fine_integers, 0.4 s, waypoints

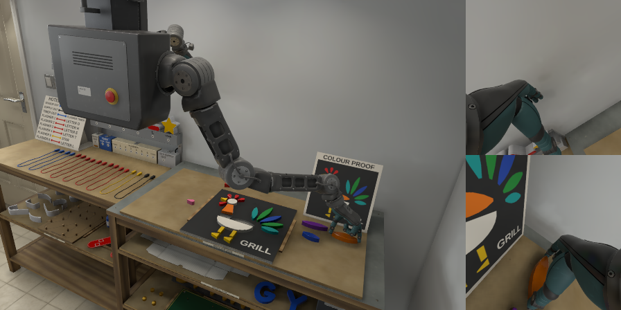R 322 -760 34, -1 0 -100, -2 -100 0, 61, tips 15 -5 124, 15 99 125, 6 43 70, -10 41 62. L 541 61 481, 0 0 -100, -100 0 0, 96, tips 15 12 123, 21 -106 124, 4 -106 125, -13 -107 122. Base. Camera -760 -721 737, 85 35 -38, 41 -91 7
32187,-75969,3390,31397,-248,-122,6079,1496,-481,12426,1470,9875,12548,635,4320,7037,-970,4067,6193,54052,6113,48128,22216,-22210,0,9600,1512,1199,12309,2106,-10570,12422,400,-10624,12529,-1251,-10687,12156,0,0,0

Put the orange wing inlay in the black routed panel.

32091,-75662,5705,31376,-253,-7,4611,1544,1837,12589,1533,7689,12802,636,4323,6584,-969,4118,5759,54071,6106,48135,22217,-22209,-2,9600,1512,1199,12309,2106,-10570,12422,400,-10624,12529,-1251,-10687,12156,-1,53,0
